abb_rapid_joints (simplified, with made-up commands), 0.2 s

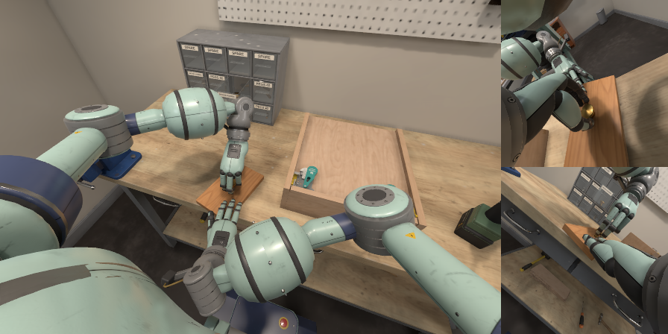R joints 65 -13 -119 107 -166 103 -62, 314 173 -20, 25 6 -97, 95 20 25, 30, tips 56 104 74, 27 144 96, 5 153 102, -17 145 97. L joints 71 38 -82 85 106 -105 -122, 460 207 48, 0 0 -100, 99 16 0, 35, tips 15 -22 124, 24 -72 125, 6 -72 125, -10 -40 66. Torso joints 470. Camera 123 25 534, 63 22 -74, 33 -94 0
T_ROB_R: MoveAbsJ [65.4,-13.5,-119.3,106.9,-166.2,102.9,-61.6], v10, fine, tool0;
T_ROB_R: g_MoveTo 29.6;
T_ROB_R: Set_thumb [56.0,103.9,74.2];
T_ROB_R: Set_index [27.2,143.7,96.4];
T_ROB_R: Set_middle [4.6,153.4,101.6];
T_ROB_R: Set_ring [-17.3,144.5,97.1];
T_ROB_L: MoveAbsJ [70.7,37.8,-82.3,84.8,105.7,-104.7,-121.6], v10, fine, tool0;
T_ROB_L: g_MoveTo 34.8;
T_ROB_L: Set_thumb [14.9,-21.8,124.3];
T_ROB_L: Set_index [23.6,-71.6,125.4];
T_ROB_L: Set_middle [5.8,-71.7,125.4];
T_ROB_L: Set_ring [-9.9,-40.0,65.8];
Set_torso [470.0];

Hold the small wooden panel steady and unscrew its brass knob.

T_ROB_R: MoveAbsJ [65.1,-12.7,-118.4,106.5,-164.4,100.8,-62.6], v20, fine, tool0;
T_ROB_R: g_MoveTo 14.8;
T_ROB_R: Set_thumb [56.0,104.1,74.3];
T_ROB_R: Set_index [26.9,143.6,96.3];
T_ROB_R: Set_middle [5.5,131.7,119.6];
T_ROB_R: Set_ring [-17.2,144.4,97.2];
T_ROB_L: MoveAbsJ [70.6,37.7,-82.2,84.6,105.7,-104.7,-121.5], v10, fine, tool0;
T_ROB_L: g_MoveTo 34.7;
T_ROB_L: Set_thumb [15.2,-21.7,124.3];
T_ROB_L: Set_middle [5.8,-71.2,125.0];
T_ROB_L: Set_ring [-9.9,-40.0,65.3];
